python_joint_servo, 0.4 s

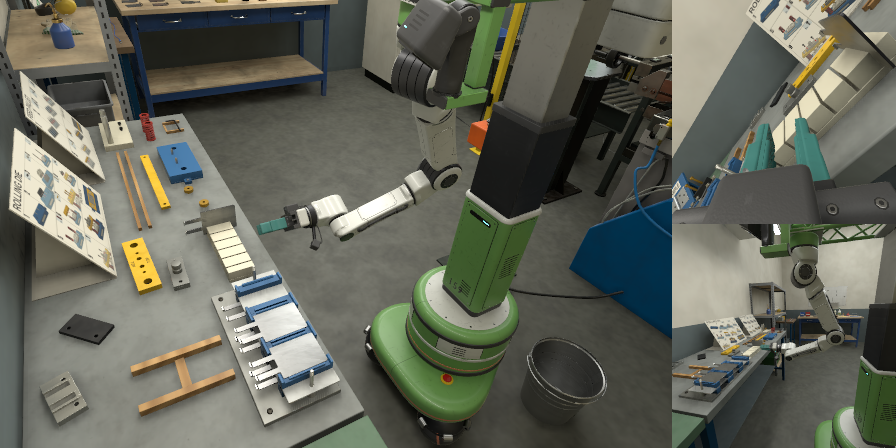R joints -15 -37 25 100 -9 26 65, 646 -194 66, 100 -1 0, 0 -74 -67, 23. Torso joints 584. Base. Camera 976 741 841, -41 -68 -61, -87 48 5
arm.servo_j([-0.270, -0.646, 0.428, 1.739, -0.155, 0.460, 1.126])
arm.gripper.move(0.023)
torso.move(0.584)
base.move(0.000, 0.000, 0.000)

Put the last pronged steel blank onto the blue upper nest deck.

arm.servo_j([-0.473, -0.561, 0.797, 1.454, -0.357, 0.654, 0.787])
